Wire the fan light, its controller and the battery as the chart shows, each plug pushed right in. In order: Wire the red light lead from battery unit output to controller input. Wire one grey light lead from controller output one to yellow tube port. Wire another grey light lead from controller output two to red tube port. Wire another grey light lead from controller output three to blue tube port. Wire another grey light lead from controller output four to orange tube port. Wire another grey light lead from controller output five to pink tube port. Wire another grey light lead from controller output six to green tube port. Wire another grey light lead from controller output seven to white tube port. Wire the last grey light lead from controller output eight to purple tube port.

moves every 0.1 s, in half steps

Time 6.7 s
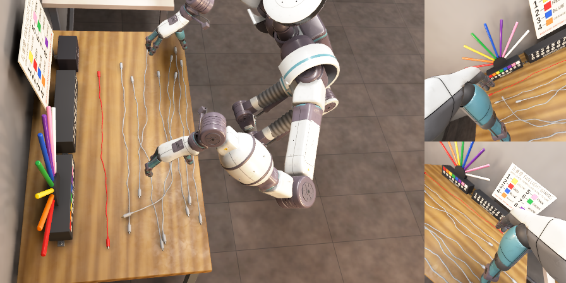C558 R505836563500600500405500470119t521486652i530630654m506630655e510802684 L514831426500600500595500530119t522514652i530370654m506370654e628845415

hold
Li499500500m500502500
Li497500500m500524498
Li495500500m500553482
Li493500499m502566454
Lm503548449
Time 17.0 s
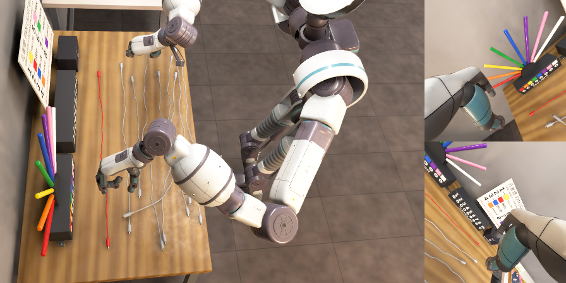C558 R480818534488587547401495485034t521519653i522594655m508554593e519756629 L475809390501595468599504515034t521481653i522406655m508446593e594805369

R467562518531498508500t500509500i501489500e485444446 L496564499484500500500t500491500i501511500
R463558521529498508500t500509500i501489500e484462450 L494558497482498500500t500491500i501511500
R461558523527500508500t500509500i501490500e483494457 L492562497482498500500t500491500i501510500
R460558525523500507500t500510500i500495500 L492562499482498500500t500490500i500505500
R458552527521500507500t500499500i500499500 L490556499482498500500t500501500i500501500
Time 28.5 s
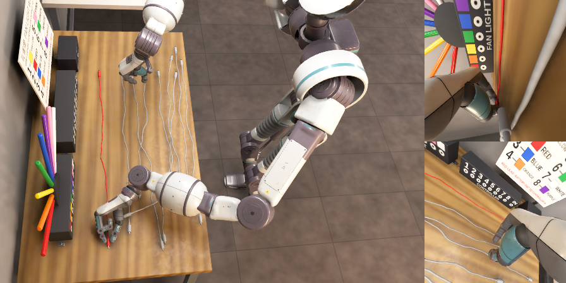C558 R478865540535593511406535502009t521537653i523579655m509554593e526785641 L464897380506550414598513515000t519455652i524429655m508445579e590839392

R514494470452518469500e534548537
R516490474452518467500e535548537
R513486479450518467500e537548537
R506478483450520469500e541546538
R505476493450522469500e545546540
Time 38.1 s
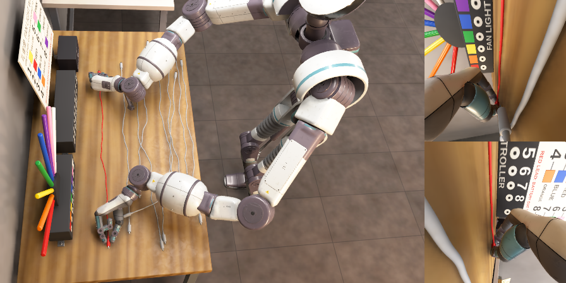C558 R431897567474550583403487477000t518544654i524573657m509554593e535835617 L465897380506550414598513515000t519455652i524429655m508444579e590839392

Rt505517494i504479492m500499496
Rt504519493i504477491
R502508502i504477491m500500496
Rt504518494m500500496
Rm500500496
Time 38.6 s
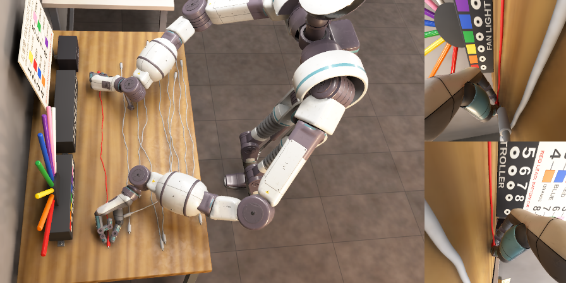C558 R431897567474550583403487477000t519546652i524572656m509554587e535835617 L464897380506550414598513515000t519455652i524429655m508444579e590840392

Rm500500496
R502506502 L500502500
R502504502m500500496 L500496500
R502498502 L500486500
R502488502500494498500m500501497 L499464504500506500500t505486496i503515494
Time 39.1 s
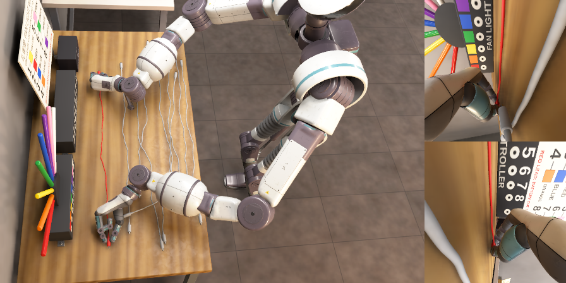C558 R431897567474550582403487477000t519545653i524571656m509554581e535835618 L465896380507550414598512515000t519455652i524430655m508444579e590839391

R502478502498488500500 L497446510500512500500t504492498i501510496
R504466503498480500500t504513496i503484494m500501498 L497434522502520502500t504493498i501509497e519464462
R508464501498474500500t503508498i502488497m500501498 L495432538502528502500i501507497e524460459
R506462503496468501500t503510497i502488496m500501499 L489436551502534502500t502491498i501508498e523464463
R504460503496466501500t503513497i502486496 L485444565504536503500t502489497i502510497e518470472
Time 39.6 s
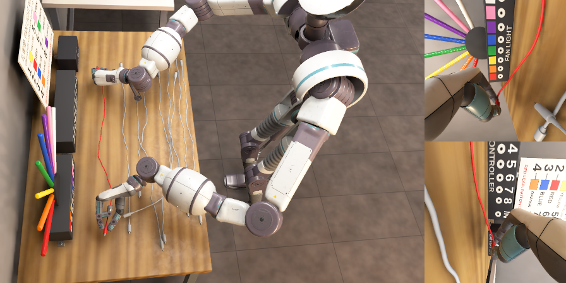C558 R431890567460551576409487462000t519544653i525571656m509555578e538829631 L463881386490550414599514497000t521457653i524430654m508444579e595831382

R501460504496466501500t503515496i502484495 L482456572504538503500t502487496i502512496e513478479
R500458502496466501500t503517495i502483494 L478464578504538503500t502486496i502514495e506482485
R500462502496466501500t503519494i503481493 L477476580504536503500t502484495i502516494e501486490
R496462499496466501500t504521493i504479492 L477480582504536503500t503482494i503517493e497488494
R492460497496464503500 L475482581504538503500t503482494e496490497
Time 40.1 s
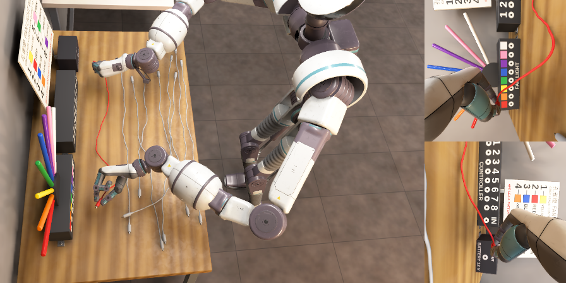C558 R431879567438552559425483436000t519544653i524570656m509556578e543818648 L456870407462552424592517465000t520456653i524430655m508444579e596826378

R491464495496464501500 L475488583502538502500e494492499
R487464494496466501500 L475488581503538504500e490492501
R483468490496466501500 L475492581504538503500e488492502
R479474487496464501500 L473494581504538503500e481492504
R476476487496464501500 L471494581504538503500e477492505
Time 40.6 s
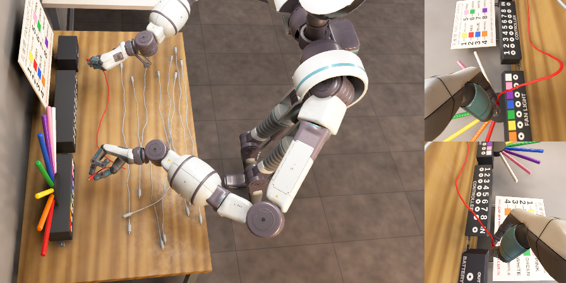C558 R426868563421552532452479415000t518544653i526570656m509556578e547809657 L447866432435552445572520434000t520456653i524430654m508444579e593824379

R472484486496464501500 L469498581504538503500e473492509
R466488483496464503500 L467496580504538503500e468490512
R463496487496464501500 L465498580503538504500e462486515
R463504489496466501500 L462504578504538503500e455482516
R459508493496466501500t506521493i502480492 L454504573504538503500e447478521
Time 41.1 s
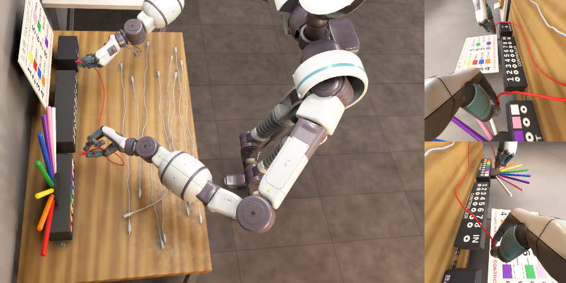C558 R418865558414551506479476405000t518544653i526570656m509556578e546807658 L439865453420551468549523416000t520456653i524430654m508444579e583821382

R460516495496464501500 L447508566504538503500
R464518499496466501500 L440514555504536503500
R467522502496470501500 L438520538504534503500
R475518503498476502500 L447522519502528500500
R486516500498482502500 L461520505502520500500
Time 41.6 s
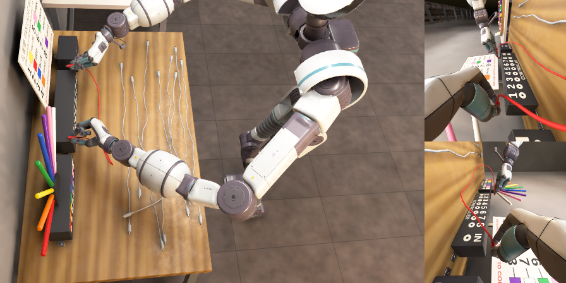C558 R409870556416550477510473404000t518544653i524570656m509556578e544817650 L423869468413549498517526405000t520456653i524430654m508444579e567814391

R494508501498488502500t506517494i503483494 L480514499502512500500
R500506500t506512496i502489496 L494512499500506500500t502485495i502514495
Rt505510497i501491497 L498504500500502500500t502490497i501508497m500500499
R500500498 Lt502492498i501506498
R500504500
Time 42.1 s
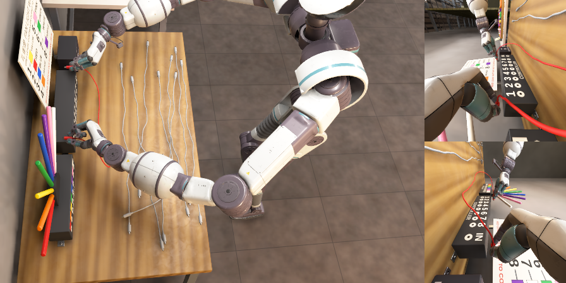C558 R408871556417549472515472405000t521544653i524571656m509556578e543819647 L420871469413549504511527404000t519456653i524429654m508444578e564814393

hold
hold
hold
hold
hold
R502506500504500501500 L500508498498500500500
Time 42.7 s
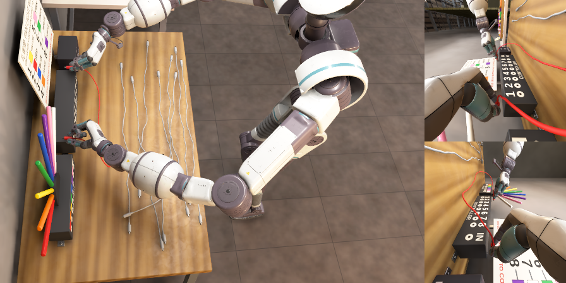C558 R408871556417549472515472405000t521544653i524571656m509556578e543819647 L420871469413549504511527404000t519456653i524429654m508444578e564814393

R504512501506500501500t501511497 L500514498496500499500
R504514501506500501500 L500514498494500499500
R502512500504500501500 L500512498496498499500
hold
hold
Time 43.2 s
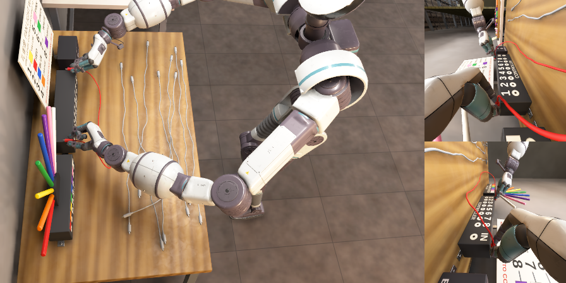C558 R408874556417549474515476404000t520544653i524571656m509556578e543818647 L420874468413549502512524404000t519456653i524429654m508444578e564814394

hold
hold
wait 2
R500504500t501508498i501492498 L500504500t501495499i501505499m500500501
R500508500t500507498i501493498m500500501 L500508500t501496499i500503499m500501502
R502510500t500505499i501494499m500499503 L500510500t501497499i500503499m500501504
